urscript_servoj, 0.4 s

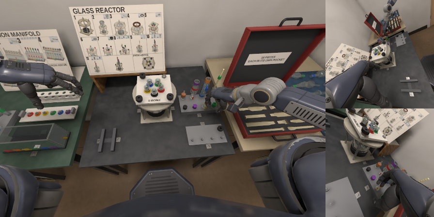R joints 85 91 -107 116 82 -39 1, 409 -272 108, -2 -1 -100, 86 51 -2, 39, tips 15 20 124, 23 73 126, 6 74 125, -10 41 66, -21 39 60. L joints 80 78 -53 104 112 -100 -34, 368 295 294, 0 0 -100, -44 90 0, 96, tips 15 11 123, 24 -105 124, 6 -105 125, -10 -40 66, -22 -39 59. Torso joints 540. Base. Camera 101 -6 612, 53 -5 -84, -8 -100 0
servoj([1.4922, 1.5819, -1.8606, 2.0288, 1.4374, -0.6780, 0.0216]) # right
rq_move(153) # right
set_thumb([0.015, 0.020, 0.124]) # right
set_index([0.023, 0.073, 0.126]) # right
set_middle([0.006, 0.074, 0.125]) # right
set_ring([-0.010, 0.041, 0.066]) # right
set_little([-0.021, 0.039, 0.060]) # right
servoj([1.3900, 1.3669, -0.9170, 1.8163, 1.9528, -1.7371, -0.5929]) # left
rq_move(0) # left
set_thumb([0.015, 0.011, 0.123]) # left
set_index([0.024, -0.105, 0.124]) # left
set_middle([0.006, -0.105, 0.125]) # left
set_ring([-0.010, -0.040, 0.066]) # left
set_little([-0.022, -0.039, 0.059]) # left
set_torso([0.540])
set_base([0.000, 0.000, 0.0000])

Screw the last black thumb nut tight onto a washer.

servoj([1.7269, 1.4403, -1.9595, 1.8909, 1.8091, -0.7541, -0.8464]) # right
set_thumb([0.015, 0.019, 0.124]) # right
set_index([0.024, 0.074, 0.126]) # right
set_middle([0.006, 0.074, 0.126]) # right
set_little([-0.021, 0.040, 0.059]) # right
servoj([1.3896, 1.3651, -0.9194, 1.8161, 1.9499, -1.7362, -0.5950]) # left
set_index([0.024, -0.105, 0.125]) # left
set_ring([-0.010, -0.040, 0.065]) # left
set_little([-0.021, -0.039, 0.059]) # left
set_base([0.000, 0.000, -0.0002])
